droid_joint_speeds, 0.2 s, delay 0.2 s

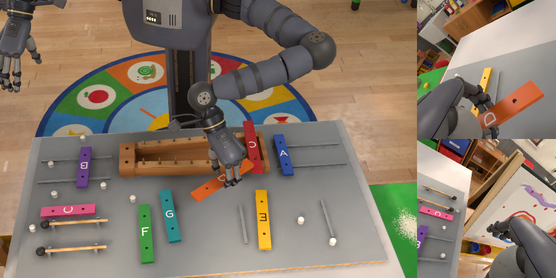R joints 87 52 -56 115 69 -100 54, 518 -221 297, 0 0 -100, 100 0 0, 96, tips 15 -12 123, 21 106 124, 4 106 125, -13 107 122, -28 104 102. L joints 95 52 -105 110 55 -94 115, 541 305 94, 0 1 -100, -58 -82 -1, 25, tips 15 -26 124, 24 -66 125, 7 -66 125, -9 -41 57, -21 -40 52. Torso joints 634. Camera 1389 499 1104, -68 -19 -71, -28 96 1

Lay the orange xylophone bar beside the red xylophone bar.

[0.00, 0.00, 0.00, 0.01, 0.00, 0.00, 0.00, 0.00, 0.000, 0.000, 0.000, 0.000, 0.000, 0.000, 0.000, 0.000, 0.000, 0.000, 0.000, 0.000, 0.000, 0.000, 0.000, 0.03, 0.80, 0.01, 0.51, -0.07, 1.02, -1.53, 0.90, 0.000, 0.000, 0.000, 0.000, 0.000, 0.000, 0.000, 0.000, 0.000, 0.002, -0.008, -0.004, -0.003, -0.006, -0.002, 0.000]
